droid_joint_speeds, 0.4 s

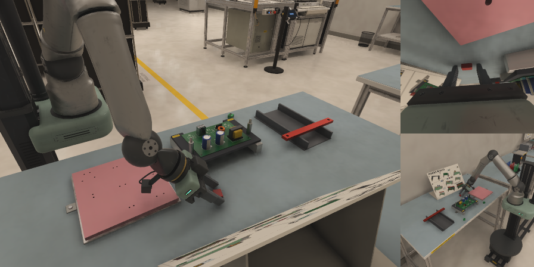R joints 79 43 -2 109 88 39 -138, 273 -534 17, 67 -23 -71, 33 94 0, 44. Torso joints 519. Base. Camera 31 -851 460, 43 70 -56, 86 -51 2

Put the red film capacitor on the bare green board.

[0.00, 0.00, 0.00, 0.00, -0.01, 0.00, 0.01, 0.83, 0.000, 0.000, 0.000, 0.000]
